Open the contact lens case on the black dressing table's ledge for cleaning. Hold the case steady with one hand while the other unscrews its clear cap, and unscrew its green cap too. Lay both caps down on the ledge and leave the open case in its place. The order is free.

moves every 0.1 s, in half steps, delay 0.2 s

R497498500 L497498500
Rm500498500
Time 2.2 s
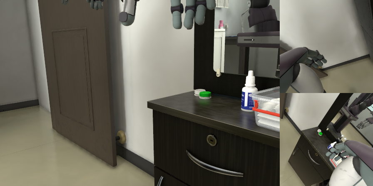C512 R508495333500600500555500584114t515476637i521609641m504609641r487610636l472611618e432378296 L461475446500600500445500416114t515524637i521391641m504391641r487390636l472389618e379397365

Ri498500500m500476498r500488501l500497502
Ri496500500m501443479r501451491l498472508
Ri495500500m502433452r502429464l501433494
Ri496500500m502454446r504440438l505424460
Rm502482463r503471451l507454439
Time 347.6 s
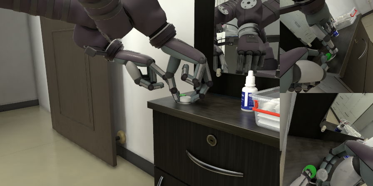C512 R529538406501600506600499503022t517521640i523558640m506557640r491536557l477536552e462452321 L506542422527596495405528515000t535411605i530379639m505469567r491471561l479469556e391474391

Rt500528491i499486495m500488494 Li496536507
Rt500532489i498483493m500486493
R499498501500500500500t500535487i497481492m500484492
Rt500529491i497485494m500487494
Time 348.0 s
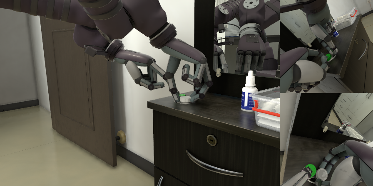C512 R529538406502600506600498506022t517522639i524559641m506557640r491536557l477536552e462451320 L506542422527596495405528516000t535411605i530382640m505469567r491471561l479469556e391474391

Rt501526493i497486495m500488495
Rm500488494 L487546499i496532506
hold
hold
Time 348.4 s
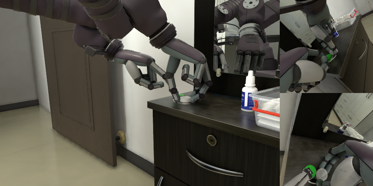C512 R529538406501600506600498506022t515522639i525559641m506557641r491536557l477536552e462451320 L506542422527596495405528516000t535411605i530383640m505469567r491471561l479469556e390474391

Rt501530491i496484494m500486493 Li496531507
Rt501533489i496483493m500484492
Rt502537487i496481492m499483491
R499498499500496500500t501532489i497483493m499485492 Li496531507
R499498499500492500500t500526492i498486494m500488494
R499498499500490500500 L487544499
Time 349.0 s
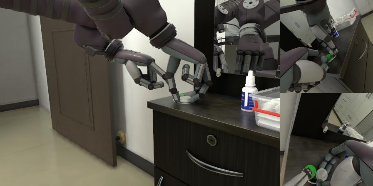C512 R529538406501600506600498506022t516522640i524559641m506557640r491536557l477536552e462451320 L506542422527596495405528516000t535411605i530382640m505469567r491471561l479469556e390474391

R499498499500490500500t500526492i497485494
R497498500500490500500
R497498500500490500500t501530490i496483493m499486493
Rt501534488i496481492m499484492
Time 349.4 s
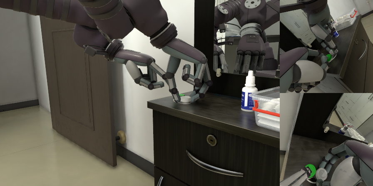C512 R529538406501600506599498510021t515522639i525559641m507557640r491536557l477536552e462451319 L506542422527596495405528516000t535411605i530383640m505469567r491471561l479469556e391474391

Rt501536487i496480491m499483491 Li496530506
hold
hold
R497498500500496500500
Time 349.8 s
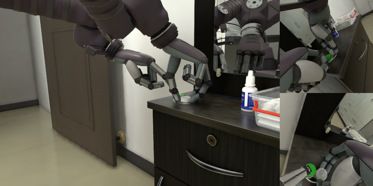C512 R529538406501600506599498514021t516522639i524560641m506557640r491536557l477536552e462451319 L506542422527596495405528516000t535411605i530383640m505469567r491471561l479469556e391474391

R497498500500494500500
R497498500501492499500
R497498500501492499500 L487544499
R497498500500490497500 Li496529506
hold
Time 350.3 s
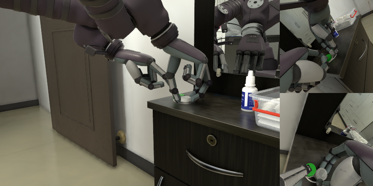C512 R529538406501600507599498517021t516523639i523560641m506557640r491536557l477536552e461451318 L506542422527596495405528516000t535411605i530383640m505469567r491471561l479469556e391474391

R497498500500492500500
Rt499535488i497479491m499484492
hold
hold
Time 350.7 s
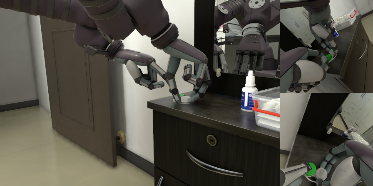C512 R529538406501600507598497521021t517523639i523560641m506557640r491536557l477536552e461450318 L506541422527596495405528516000t535411605i529383640m505469567r491471561l479469556e391474391

hold
Li497528506
Rt498518495i498489496m500491496
Rt500499500i499500500m500499500
Rt500498500i500502500m500502500 Li496528506
Rt500496500i500504500m500504500
Rt499495500i500505500m500507500r500499503l500499503
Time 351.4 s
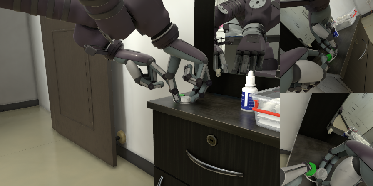C512 R529538406501600507598497522022t517522639i525560641m505557640r491536557l477536552e461450317 L506542422527596495405528516000t535411605i530383640m505469567r491471561l479469556e391474391

R497498500t498496500i499505499m501508500r500497507l501498505
Rt498499500i499502499r500496508l501498505
Rt499501500i499500500m501502500r500497508l501499506 Li496527506
Rm500499500r500499506l500499505
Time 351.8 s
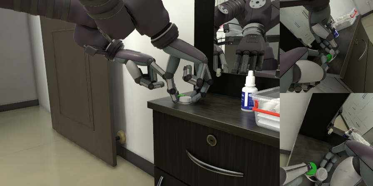C512 R528538406501600507597497522034t516517639i525566641m506564640r491535560l477534554e461450317 L506542422527596495405528516000t535411605i530383640m505469567r491471561l479469556e391474391

R500498500t500501500i500499500l500498505
hold
Rr500500501
R499498501499502501500
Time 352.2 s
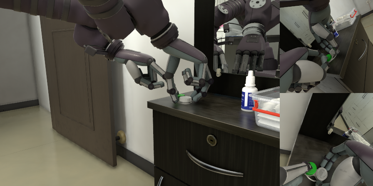C512 R529538406501600507598497522033t515518639i524566640m506566640r491532569l478531562e461450317 L506542422527596495405528516000t535411605i529383640m505469567r491471561l479469556e391474391

R499500504499504501500
R500500506497506503500
R500500508497508503500
R500500506497508503500
hold
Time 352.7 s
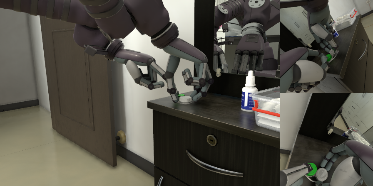C512 R529538407500600506598499520033t515518639i524566640m506566640r491532570l478531562e462451319 L506542422527596495405528516000t535411605i529383640m505469567r491471561l479469556e391474391

R499498501499502501500 Li497526506
hold
hold
hold
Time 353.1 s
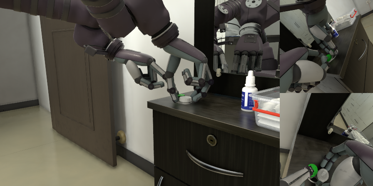C512 R529538407499600505599500517033t515518639i524566640m506566640r491532570l478531562e462452320 L506542422527596495405528516000t535411605i529383640m505469567r491471561l479469556e391474391

hold
R499496499t500505500i500495500m500495500
hold
Ri500495500m500495500
Rt500499500i500495500m501500500 Li496526505
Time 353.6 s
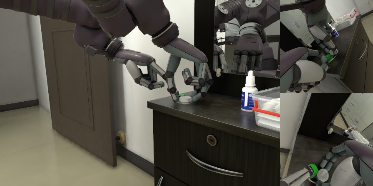C512 R529538407499600505598500517028t515520639i524563640m506563640r491532570l478531562e462452320 L506542422527596495405528516000t535411605i530383640m505469567r491471561l479469556e391474391

Ri500495500
Rt500505499i499498499m500497499
Rt501516497i498494497m499492497r500501497l500501498 Li496526506
Rt501517497i498493497m499491497r500500496l500500497 Li496527506
Rt501518496i498491497m499491496r500500496l500500497
Rt501519495m500490496r500501496l500501497
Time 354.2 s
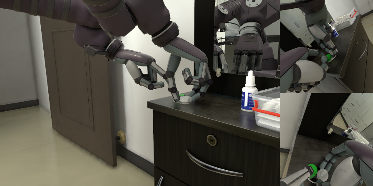C512 R529538407499600505598500517024t516522639i524559640m507561640r491532569l478532562e462451320 L506542422527596495405528516000t535411605i530382640m505469567r491471561l479469556e391474391

Rt500520495i498490497m500489496r500501496l500501497 Li496527507
Rl500501497
Rt500519495r500501497l500501497
hold
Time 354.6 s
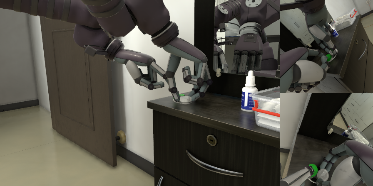C512 R528538407499600505598500517022t516523639i523559640m506561640r491533564l478533558e462451320 L506542422527596495405528516000t535411605i529382640m505469567r491471561l479469556e391474391

Rr500501497l500501497
hold
Rt500521494i499490496m499488495r500501497l500501498
Rt500524493i498488495m499487494r500502498
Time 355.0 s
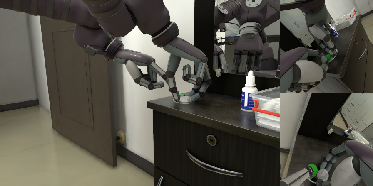C512 R529538407499600505598500517022t516523639i523559641m506561640r491535560l478534554e462451320 L506542422527596495405528516000t535411605i529382640m505469567r491471561l479469556e391474391

Rt501527492i498487495m499486494l499501499
Rt501528492m500485494 Li496528507
Ri498487495
Rt500527491l500501500
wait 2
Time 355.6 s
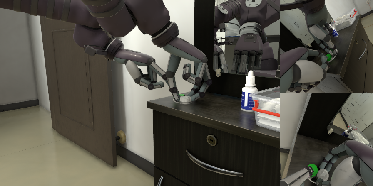C512 R528538407499600505599500517021t516523639i524558640m507561641r491536557l477536552e462451320 L506542422527596495405528516000t535411605i529382640m505469567r491471561l479469556e391474391

R499498499501496501500t501531489i497485494m499483492 Li496528506
R499498499501492501500t501532489
R499498499500490500500
R499498499500488500500t500532489
R497498500500488500500 L486546501i497528506
R497498500500486500500
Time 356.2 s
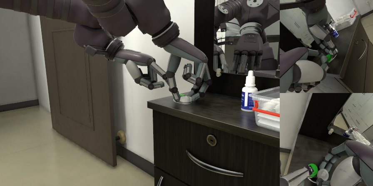C512 R528538407498600505598500520021t516524639i525558640m506561640r491536557l477536552e462451319 L506542422527596495405528516000t535411605i529383640m505469567r491471561l479469556e391474391

hold
hold
hold
R499498499 Li496528506
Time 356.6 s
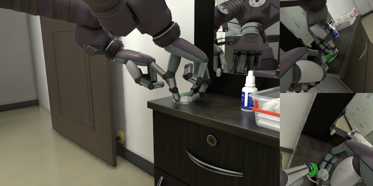C512 R528538407498600505596500527021t517524639i525558640m506560640r491536557l477536552e462451318 L506542422527596495405528516000t535411605i530383640m505469567r491471561l479469556e391474391

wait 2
R499498499499496501500t498533488i496484493m500482491
R496498499499494501500
R496498499500492500500t497534487
R496498499500490500500i497483493
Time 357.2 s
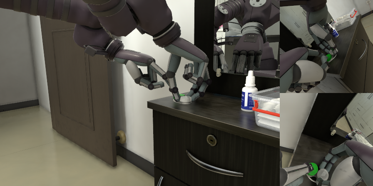C512 R528538407498600505596501528021t517524639i524558640m506560640r491536557l477536552e462451318 L506542422527596495405528516000t535411605i530382640m505469567r491471561l479469556e391474391

R496498499500490500500 L489546501
R496498499500490500500 Li496528505
hold
Rt496532488m499481491 L486546501
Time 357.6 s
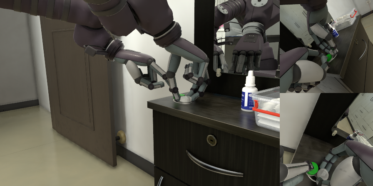C512 R528538407498600505595501532021t518525639i524559641m507561640r491536557l477536552e462451317 L507542422528596494405528516000t535411605i530383640m505469567r491471561l479469556e391475391

Li495528506
hold
Rt494532488
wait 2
R496498499500494500500t494533487i497481492m499480490
R496498499500492500500 L487544502i495529507
R496498499500490500500
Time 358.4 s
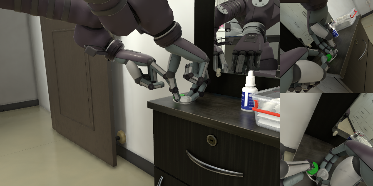C512 R528538407498600505594500533021t518525639i524559641m506561640r491536557l477536552e462451317 L507542422527596494405528517000t535411605i530383640m505469567r491471561l479469556e391475391

R496498499499490501500
R496498499499490501500 L487546502i495528506
R496498499500490500500
hold
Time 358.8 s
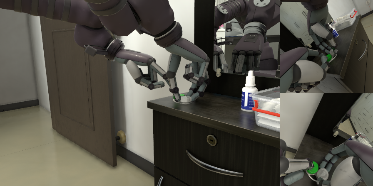C512 R528538407498600505593500537021t516525639i524560641m505561640r491536557l477536552e462451316 L507542422527596494405528517000t535411605i530383640m505469567r491471561l479469556e391475391

L487546502
Li495527506
Rt494532488
hold
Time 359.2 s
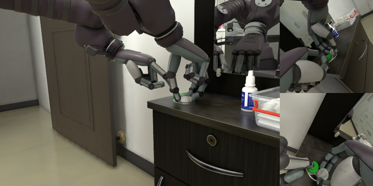C512 R528538407498600505592500540020t516525639i525560641m505561640r491536557l477536552e462451316 L507542422528596494406528517000t535411605i530383640m505469567r491471561l479469556e391475391

hold
R496498499499496501500 Li495526506
R496498499499494501500 L487546502
R496498499500492500500
R496498499500492500500
R497498497500490500500
Li494525507
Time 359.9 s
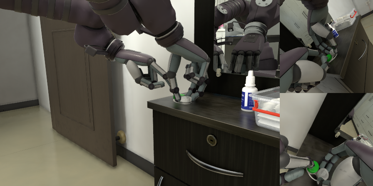C512 R528538407497600504591501542020t516525639i525559641m505561640r491536557l477536552e462451315 L507542422528596494406528517000t535411605i530383640m505469567r491471561l479469556e391475391

R497498497500492500500
hold
Li495524506
hold
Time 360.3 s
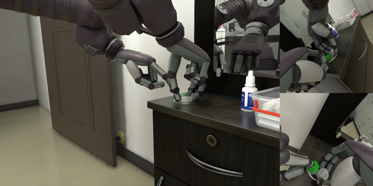C512 R528538407497600504590501545020t516526639i525559641m505561640r491536557l477536552e462451315 L507542422528596494406528517000t535411605i530383641m505469567r491471561l479469556e391475392

hold
R496500496500496500500t493533488m501478489 Li495523506
R496500496500494500500 L489546503i495523505
R494500497499492501500t493533487i496480492
R494498497499490501500m499478489
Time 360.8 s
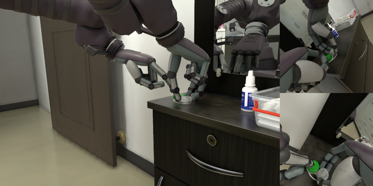C512 R528538407497600505589500546020t516526639i525560641m507562641r491536557l477536552e462451315 L507542422528596494406528517000t535411605i529383641m505469567r491471561l479469556e391475392

R494498497499490501500 Li495524505
R494500497500490500500
Li495523505
hold
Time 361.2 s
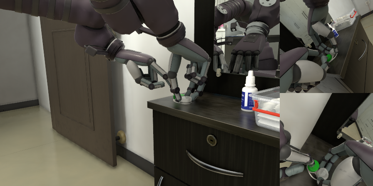C512 R528538407497600504587501549020t516526639i526559641m506562641r491536557l477536552e462451314 L507542422527596494406528517000t535411605i530383640m505469567r491471561l479469556e391475392

hold
R497500500500500500500t495524492i495484494m500483492
R497500500500504500500t498508498i498495498m500494498 Li494524506
R499500501500508500500t500499500i500501500m500501500 L485544502
R500498503499512501500t500497500i501503500m500503500 L483544501
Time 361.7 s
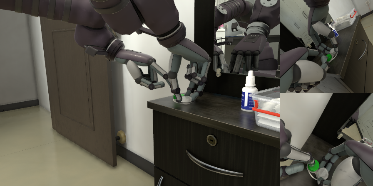C512 R528538406497600504587500550020t514526639i526560641m506562641r491536557l477536552e462451314 L507542422527596494406528517000t535411605i530383640m505469567r491471561l479469556e391475392

R501498501499512501500t499496500i501504500m500505500e504506504
R503500503500512500500t500493500i499506499m500506500r500498505l501498504 L485544502i495525507
R501498501499514499500i498504499r500498506l501496507
R501498501499518499500t500497501i498501500m500499500r500498506l501497507 Li496526507
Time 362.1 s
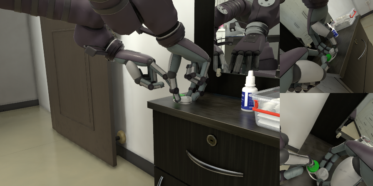C512 R528538407497600504590501544029t515522639i527564641m506566641r491536558l477536552e462451315 L506542422527596494405528517000t535411605i529381639m505469567r491471561l479469556e391475391

R499498501499524499500r500499507l500499505 Li497529508
R499498501497530497500t500501500i499499500r500498506l500499504 Li498529508
R497500500497536497500r500498505 Li498530508
R499498501496538496500m500499500
